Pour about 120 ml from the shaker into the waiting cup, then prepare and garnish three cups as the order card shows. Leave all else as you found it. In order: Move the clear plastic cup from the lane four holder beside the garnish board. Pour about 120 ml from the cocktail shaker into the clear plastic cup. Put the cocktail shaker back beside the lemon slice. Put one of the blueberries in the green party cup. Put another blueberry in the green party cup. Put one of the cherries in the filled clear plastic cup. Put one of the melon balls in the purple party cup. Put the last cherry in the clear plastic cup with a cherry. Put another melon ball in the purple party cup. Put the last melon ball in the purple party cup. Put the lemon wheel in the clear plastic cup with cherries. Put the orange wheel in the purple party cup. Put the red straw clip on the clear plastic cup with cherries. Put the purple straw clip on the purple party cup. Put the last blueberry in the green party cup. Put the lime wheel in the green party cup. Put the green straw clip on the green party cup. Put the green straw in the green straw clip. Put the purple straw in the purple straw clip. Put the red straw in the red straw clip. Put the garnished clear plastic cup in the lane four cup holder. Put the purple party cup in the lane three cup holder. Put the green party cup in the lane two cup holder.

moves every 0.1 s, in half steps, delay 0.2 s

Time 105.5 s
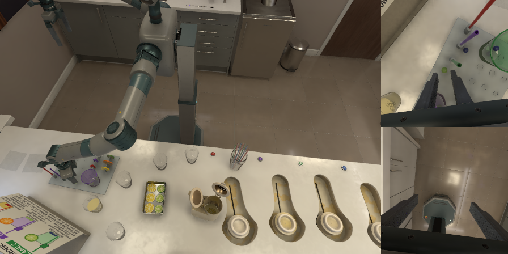C555 R319702550500600500508500600128e363649621 L354786362487599494457500590031e441684373

L500516502
L498534500500500500497
L496544499
L496542501
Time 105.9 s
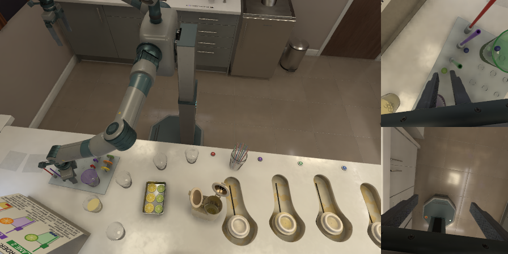C555 R319702550500600500508500600128e363649621 L354789362488599494457500590026e440686373

L496530499
L500516500
hold
hold
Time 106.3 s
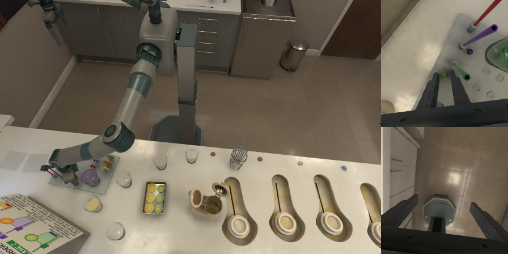C555 R318702549500600500508500600128e363649621 L353795362488599494457500590026e438690373

L502496502498500502497
hold
L502496502500500500497
hold
